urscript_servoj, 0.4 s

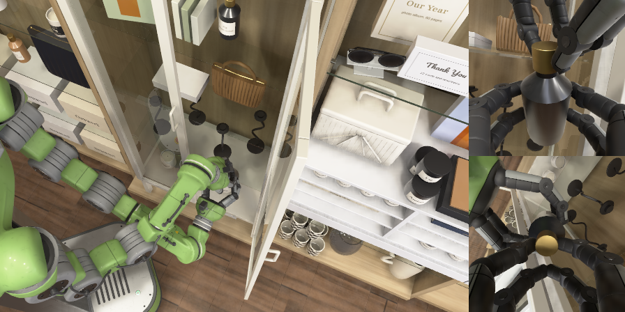R joints -14 10 48 83 124 152 56, 582 -40 1026, 41 23 -88, 12 95 30, 18, tips 18 -17 146, 18 18 145, -18 4 145, -18 -5 145. L joints -50 22 33 20 40 117 -18, 590 -22 962, 72 66 20, 66 -75 10, 43, tips 19 28 146, 18 -30 146, -18 -32 146, -18 30 146. Torso joints 669. Camera 385 -517 2237, 18 39 -90, 93 -36 3
servoj([-0.2515, 0.1750, 0.8442, 1.4569, 2.1651, 2.6501, 0.9798]) # right
rq_move(218) # right
set_thumb([0.018, -0.017, 0.146]) # right
set_index([0.018, 0.018, 0.145]) # right
set_middle([-0.018, 0.004, 0.145]) # right
set_ring([-0.018, -0.005, 0.145]) # right
servoj([-0.8691, 0.3771, 0.5724, 0.3526, 0.7054, 2.0396, -0.3224]) # left
rq_move(169) # left
set_thumb([0.019, 0.028, 0.146]) # left
set_index([0.018, -0.030, 0.146]) # left
set_middle([-0.018, -0.032, 0.146]) # left
set_ring([-0.018, 0.030, 0.146]) # left
set_torso([0.669])

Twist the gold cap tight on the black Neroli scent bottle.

servoj([-0.2343, 0.1509, 0.8383, 1.4832, 2.1728, 2.6508, 1.5120]) # right
rq_move(248) # right
set_thumb([0.018, 0.014, 0.129]) # right
set_index([0.018, -0.025, 0.119]) # right
set_middle([-0.018, -0.034, 0.114]) # right
set_ring([-0.018, 0.034, 0.114]) # right
servoj([-0.8686, 0.3861, 0.5481, 0.3665, 0.7043, 2.0406, -0.3202]) # left
rq_move(198) # left
set_thumb([0.019, -0.003, 0.132]) # left
set_index([0.019, 0.017, 0.122]) # left
set_middle([-0.017, 0.016, 0.122]) # left
set_ring([-0.018, -0.015, 0.124]) # left
set_torso([0.671])
